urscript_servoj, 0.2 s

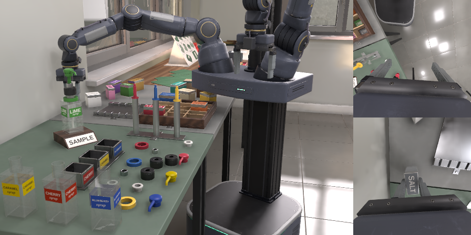R joints 43 65 37 44 -54 73 -50, 577 -513 88, 0 0 -100, -61 80 0, 32. L joints -4 16 -2 109 -23 58 15, 409 237 259, 0 0 -100, 0 100 0, 110. Torso joints 530. Base. Camera 1537 862 495, -73 -62 -29, -64 77 0
servoj([0.7531, 1.1321, 0.6477, 0.7752, -0.9399, 1.2728, -0.8713]) # right
rq_move(181) # right
servoj([-0.0735, 0.2748, -0.0370, 1.9081, -0.4039, 1.0107, 0.2632]) # left
rq_move(0) # left
set_torso([0.530])
set_base([0.000, 0.000, 0.0000])

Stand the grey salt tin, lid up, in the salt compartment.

servoj([0.7522, 1.0042, 0.6486, 0.9172, -0.9010, 1.2914, -0.7436]) # right
rq_move(192) # right
set_base([0.000, 0.000, 0.0003])
